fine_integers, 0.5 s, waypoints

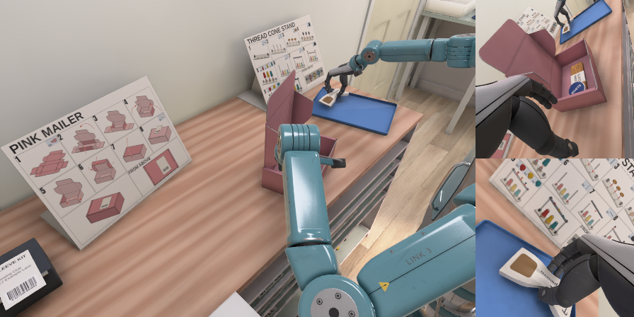R 649 -429 48, 0 0 -100, 100 -4 0, 29, tips 15 22 125, 21 65 125, 4 65 126. L 439 212 153, 0 0 -100, -68 73 0, 73, tips 15 -3 124, 21 -90 125, 4 -90 125. Base. Camera 157 703 698, 51 -56 -65, -74 -67 0
64852,-42886,4849,22585,21779,42,2858,1531,2163,12474,2133,6494,12536,449,6549,12592,43888,21231,15319,-11476,29243,-60,7260,1511,-265,12434,2076,-9004,12511,425,-9045,12531,0,0,0

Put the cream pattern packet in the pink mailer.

64869,-42877,6818,22592,21788,49,2477,1541,2414,12449,2133,6371,12513,448,6471,12569,43878,21235,15319,-11476,29240,-55,7242,1517,-259,12434,2071,-9027,12509,431,-9095,12530,1,2,0
